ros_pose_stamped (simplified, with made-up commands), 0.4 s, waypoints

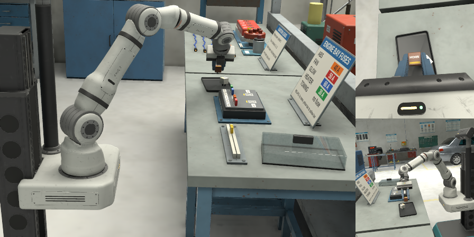R 558 496 85, 2 65 -76, 100 -3 0, 25. Base. Camera 312 -1574 607, 4 94 -34, 100 -3 3
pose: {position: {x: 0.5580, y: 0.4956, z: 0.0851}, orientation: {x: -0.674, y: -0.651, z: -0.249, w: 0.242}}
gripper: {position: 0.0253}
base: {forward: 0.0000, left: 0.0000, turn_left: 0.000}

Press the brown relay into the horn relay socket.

pose: {position: {x: 0.5840, y: 0.4266, z: 0.0911}, orientation: {x: -0.801, y: -0.489, z: -0.295, w: 0.179}}
gripper: {position: 0.0003}
